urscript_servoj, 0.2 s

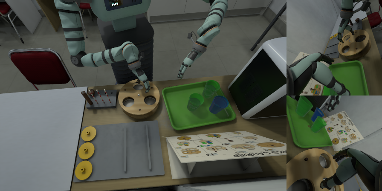R joints 26 19 -54 113 25 -101 79, 397 -25 129, 12 -8 -99, 96 26 9, 68, tips 13 -1 105, 19 80 105, 5 80 105. L joints 37 63 -43 112 94 -62 1, 433 198 202, -1 0 -100, -49 87 0, 81, tips 13 10 103, 18 -89 104, 3 -89 105. Torso joints 311. Base. Camera 829 -149 756, -51 14 -85, 33 94 -4
servoj([0.4530, 0.3350, -0.9403, 1.9705, 0.4419, -1.7680, 1.3839]) # right
rq_move(38) # right
set_thumb([0.013, -0.001, 0.105]) # right
set_index([0.019, 0.080, 0.105]) # right
set_middle([0.005, 0.080, 0.105]) # right
servoj([0.6432, 1.1062, -0.7529, 1.9467, 1.6449, -1.0877, 0.0256]) # left
rq_move(0) # left
set_thumb([0.013, 0.010, 0.103]) # left
set_index([0.018, -0.089, 0.104]) # left
set_middle([0.003, -0.089, 0.105]) # left
set_torso([0.311])
set_base([0.000, 0.000, 0.0000])

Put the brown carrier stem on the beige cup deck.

servoj([0.3925, 0.2925, -0.8957, 1.9423, 0.3883, -1.7240, 1.2990]) # right
set_thumb([0.013, -0.002, 0.104]) # right
set_index([0.020, 0.080, 0.105]) # right
servoj([0.6121, 1.0645, -0.7718, 1.8968, 1.6105, -1.0627, -0.0179]) # left
set_torso([0.331])
set_base([0.000, 0.000, 0.0004])
